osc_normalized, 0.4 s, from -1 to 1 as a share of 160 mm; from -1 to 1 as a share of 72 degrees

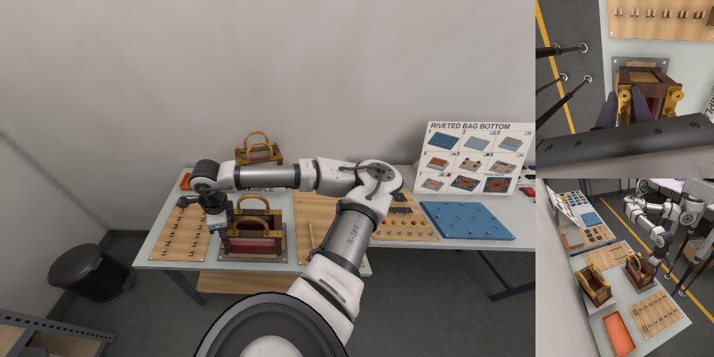R 551 153 148, 0 0 -100, 97 26 0, 25. Base. Camera 252 3 665, 72 3 -70, 4 -100 0

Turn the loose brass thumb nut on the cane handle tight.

[0.000, 0.000, 0.000, 0.000, -0.001, 0.668, 0.55, 0.000, 0.000, 0.000]
